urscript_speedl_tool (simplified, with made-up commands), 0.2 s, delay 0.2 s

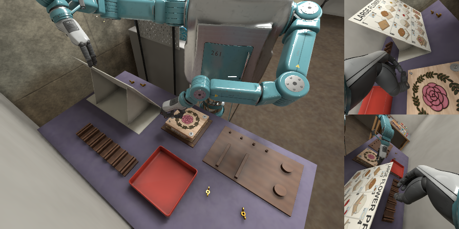R -313 332 544, -1 100 0, 62 0 -78, 19, tips 15 30 124, 21 64 126, 4 64 125. L -18 574 455, 0 100 0, 99 0 -10, 6, tips 18 -32 107, 19 -60 108, 7 -44 65. Base. Camera 656, -3 77 64, 100 3 0

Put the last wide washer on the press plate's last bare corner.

right: speedl(in_tool([0.000, 0.000, 0.000, 0.00, 0.00, 0.00]), a=5)
right: rq_move(205)
right: set_thumb([0.000, 0.000, 0.000])
right: set_index([0.000, 0.000, 0.000])
right: set_middle([0.000, 0.000, 0.000])
left: speedl(in_tool([0.004, -0.004, 0.032, 0.00, 0.00, 0.00]), a=5)
left: rq_move(255)
left: set_thumb([0.000, 0.000, 0.000])
left: set_index([0.000, 0.000, 0.000])
left: set_middle([0.000, 0.000, 0.000])
set_base([0.000, 0.000, 0.00])
